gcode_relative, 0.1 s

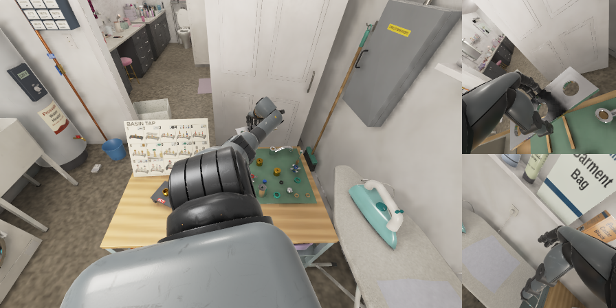R 586 -215 1430, 0 0 -100, 100 0 0, 96, tips 17 -13 122, 29 106 123, 6 107 125, -18 107 121. L 376 833 1072, 0 1 -100, 1 -100 -1, 70, tips 17 -4 124, 27 -90 125, 6 -90 124, -16 -84 121. Base. Head 78 46. Camera 68 80 1689, 15 68 -72, 98 -22 0

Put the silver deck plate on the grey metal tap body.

T2 G91 G1 X0.0 Y0.0 Z0.0 A0.0 B0.0 C0.0 S54.8
M100 (base) 0.0 0.0 0.5
